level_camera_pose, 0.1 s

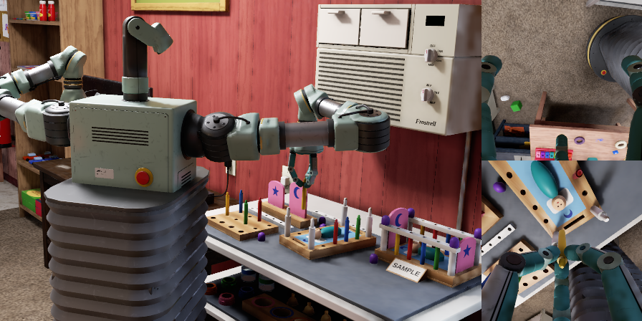R 196 458 1716, 0 100 0, -56 0 -83, 6, tips 0 -11 146, 10 6 146, -9 5 146. L -531 381 1968, 0 100 0, 97 0 -26, 142, tips 0 82 147, 71 -41 147, -71 -41 147. Base. Camera 669, 1 23 97, 100 -2 0
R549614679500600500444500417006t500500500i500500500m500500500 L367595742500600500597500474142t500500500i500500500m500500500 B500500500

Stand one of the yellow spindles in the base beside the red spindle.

R559622669501600500448500415000t500510495i486492491m515492491
